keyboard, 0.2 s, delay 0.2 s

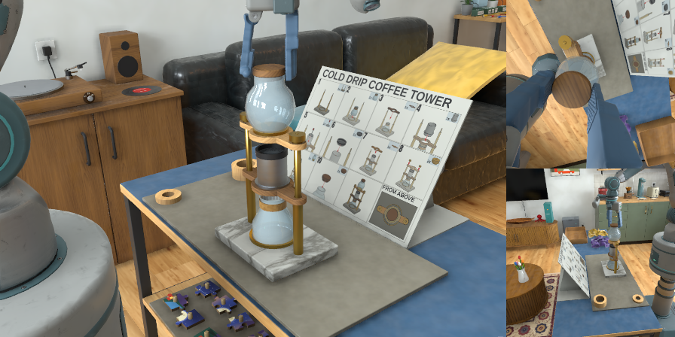R 46 195 870, 0 100 0, 100 0 -8, 56. Base. Camera 542, -2 39 92, 100 4 0

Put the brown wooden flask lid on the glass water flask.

> r3 w1 z9
